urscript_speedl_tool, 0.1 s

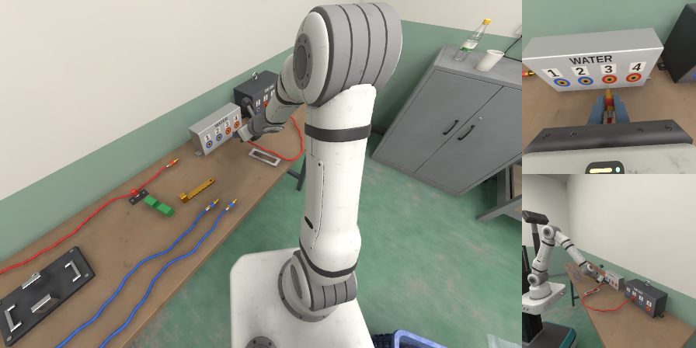R -96 502 605, -60 65 48, 61 -1 79, 17. Base. Camera 561, 0 79 62, 100 0 0

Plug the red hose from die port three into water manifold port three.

speedl(in_tool([0.017, 0.007, 0.061, -0.01, -0.02, 0.06]), a=5)
rq_move(255)
set_base([0.000, 0.000, 0.00])
